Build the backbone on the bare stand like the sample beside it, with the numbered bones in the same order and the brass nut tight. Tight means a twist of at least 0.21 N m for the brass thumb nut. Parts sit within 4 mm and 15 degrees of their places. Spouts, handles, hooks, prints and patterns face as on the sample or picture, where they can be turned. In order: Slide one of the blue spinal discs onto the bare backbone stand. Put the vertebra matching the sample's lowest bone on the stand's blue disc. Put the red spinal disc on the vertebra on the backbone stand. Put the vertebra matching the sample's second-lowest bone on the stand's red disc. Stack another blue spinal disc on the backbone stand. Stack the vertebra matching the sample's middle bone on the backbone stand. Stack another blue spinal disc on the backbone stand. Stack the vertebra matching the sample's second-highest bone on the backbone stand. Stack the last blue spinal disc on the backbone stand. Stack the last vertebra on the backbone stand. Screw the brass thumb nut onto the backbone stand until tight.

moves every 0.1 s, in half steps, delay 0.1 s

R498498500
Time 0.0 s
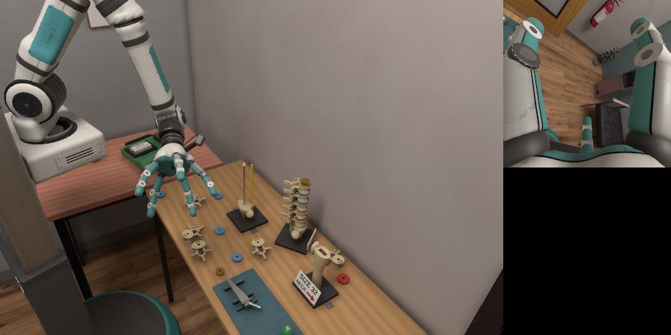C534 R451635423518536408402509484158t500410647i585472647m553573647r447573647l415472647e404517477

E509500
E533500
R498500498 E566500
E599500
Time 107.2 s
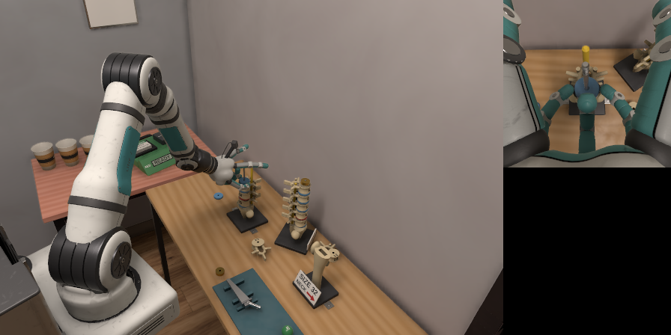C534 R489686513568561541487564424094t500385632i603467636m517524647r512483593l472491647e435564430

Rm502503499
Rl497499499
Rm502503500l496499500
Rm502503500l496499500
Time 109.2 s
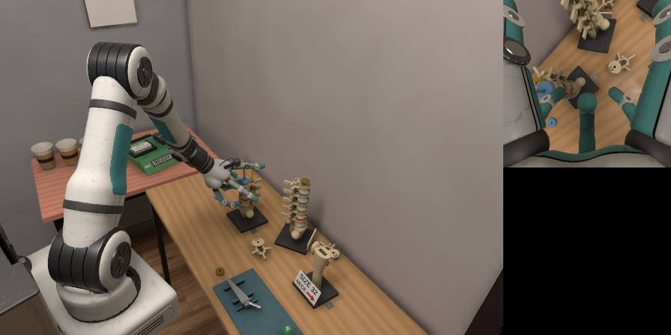C534 R488684490565575509428565476102t500387634i603467636m525535646r512483593l459486646e433556422

R533546474518562522500
R531548478518562522500
R529548479518560522500
R526548479519560523500
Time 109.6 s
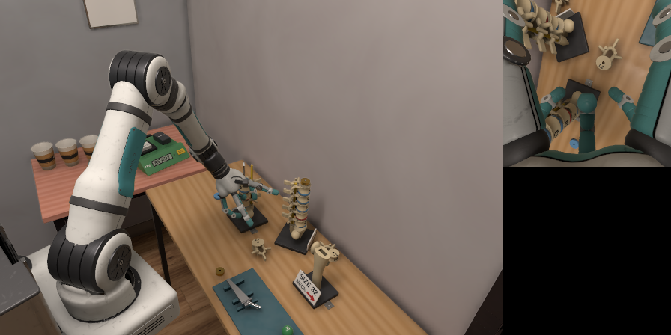C534 R494695484552585492417553520102t500387634i603467636m525535646r512483593l459486646e440562427

R525548480520560525500
R525546480520558528500
R522546480521556532500
R522546480522554534500
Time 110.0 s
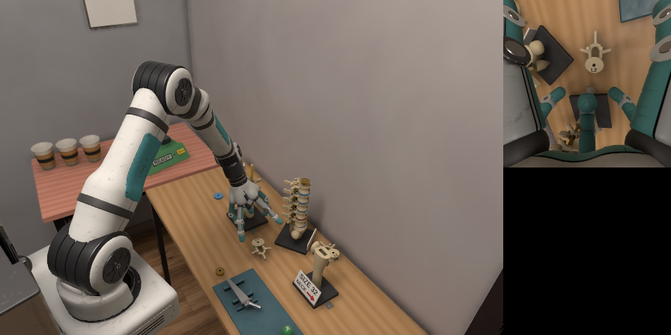C534 R499706480529595486427531561102t500387634i603467636m525535646r512483593l459486646e450568429

R521546481525552534500
R517546483525546534500
R510546487518530522500
R505542493509514511500
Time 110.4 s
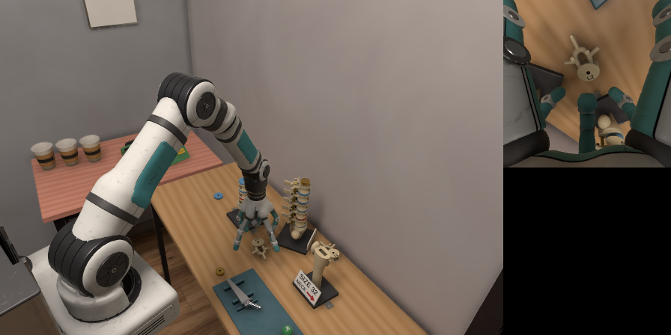C534 R503717477503600497450504587102t500387634i603467636m525535646r512483593l459486646e462574427

R499526496
hold
hold
hold
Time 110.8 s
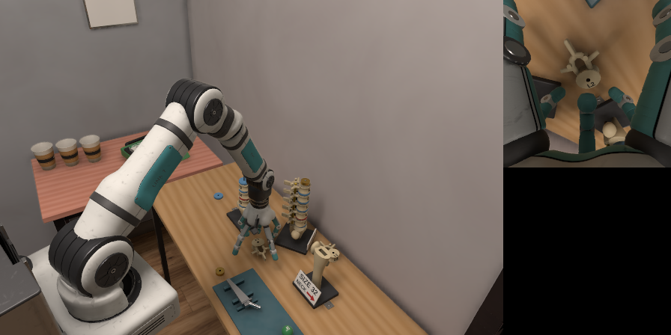C534 R502722477500600499453501588102t500387634i603467636m525535646r512483593l459486646e466577427

hold
R499506498
R497516500502502499500
R497522500
R497524497
